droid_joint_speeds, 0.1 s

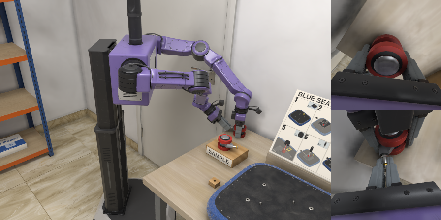R joints 86 -12 48 80 18 87 105, 525 60 27, 75 -15 -64, -20 -98 0, 10. L joints 91 -4 43 53 106 66 17, 578 27 19, 0 1 -100, -17 -98 -1, 66. Torso joints 761. Base. Camera 324 -1366 883, -9 88 -47, 100 10 0

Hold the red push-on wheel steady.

[-0.04, 0.05, 0.01, -0.12, 0.01, -0.12, -0.06, 1.00, 0.01, 0.00, 0.00, 0.01, 0.00, -0.01, 0.01, 0.41, 0.000, 0.000, 0.000, 0.00]
